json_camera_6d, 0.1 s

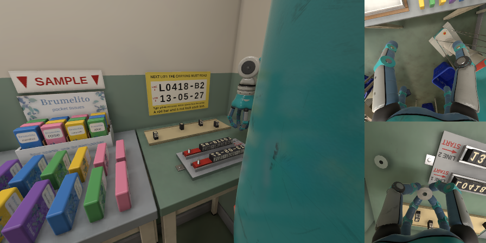R 227 18 539, -1 93 37, -99 -5 12, 24, tips 0 -21 122, 19 0 121, 0 16 120, -17 0 121. L -351 -22 -111, 0 93 37, 50 -32 80, 126, tips 0 73 123, 73 0 123, 0 -73 123, -73 0 123. Base. Head -60 22. Camera 284, 0 -93 -37
{"right": {"position": [0.227, 0.018, 0.539], "rotation": [-0.127, 0.370, -0.920, -0.992, -0.052, 0.116], "gripper": 0.024, "thumb": [0.000, -0.021, 0.122], "index": [0.019, 0.000, 0.121], "middle": [0.000, 0.016, 0.120], "ring": [-0.017, 0.000, 0.121]}, "left": {"position": [-0.351, -0.022, -0.111], "rotation": [-0.863, -0.187, 0.469, 0.505, -0.321, 0.801], "gripper": 0.126, "thumb": [0.000, 0.073, 0.123], "index": [0.073, 0.000, 0.123], "middle": [0.000, -0.073, 0.123], "ring": [-0.073, 0.000, 0.123]}, "base": [0.000, 0.000, 0.000], "head": [-1.041, 0.381]}

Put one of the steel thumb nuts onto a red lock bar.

{"right": {"position": [0.198, 0.024, 0.524], "rotation": [0.313, 0.354, -0.881, -0.950, 0.112, -0.292], "gripper": 0.008, "thumb": [0.000, -0.002, 0.112], "index": [-0.008, -0.002, 0.105], "middle": [0.001, -0.004, 0.109], "ring": [0.005, -0.002, 0.108]}, "left": {"position": [-0.351, -0.022, -0.111], "rotation": [-0.863, -0.186, 0.470, 0.505, -0.321, 0.801], "gripper": 0.126, "thumb": [0.000, 0.073, 0.123], "index": [0.073, 0.000, 0.123], "middle": [0.000, -0.073, 0.123], "ring": [-0.073, 0.000, 0.123]}, "base": [0.000, 0.000, 0.000], "head": [-1.040, 0.382]}
